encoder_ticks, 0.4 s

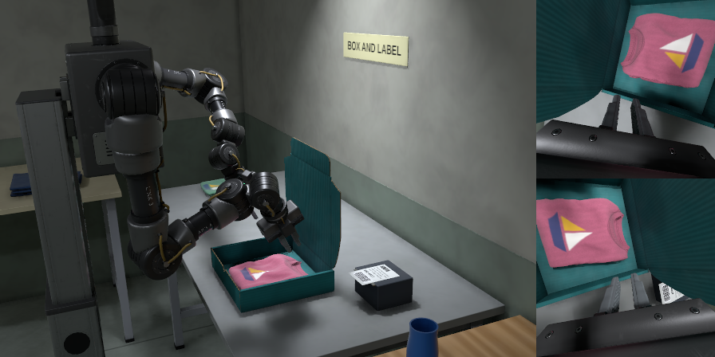R joints -2 -8 -17 117 36 -88 -115, 457 -122 161, 42 25 -87, 90 2 44, 20. L joints 76 31 -121 118 -34 -49 64, 453 143 159, 42 -24 -88, -90 -2 -43, 20. Torso joints 933. Base. Camera -38 -1381 781, 31 90 -30, 94 -34 -4
2024,1956,1851,3374,2452,1046,740,20,2912,2402,668,3389,1663,1493,2773,20,933,0,0,2048

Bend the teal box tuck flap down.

2036,2016,1779,3396,2461,1064,816,20,2916,2422,671,3395,1679,1511,2751,20,933,0,0,2048
